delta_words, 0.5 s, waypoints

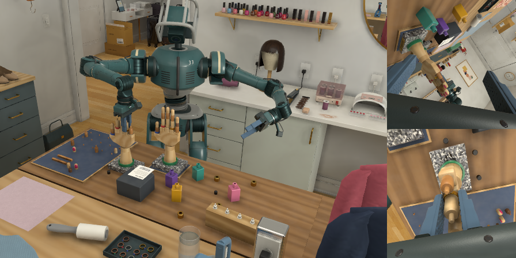R -272 746 1489, 0 100 0, -45 0 -89, 21. L 260 748 1482, -84 38 -40, 3 -70 -71, 100. Base. Camera 960, 1 45 89, 100 -3 0

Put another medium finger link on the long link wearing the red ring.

R up 2 open 14 L right 0 B500500500
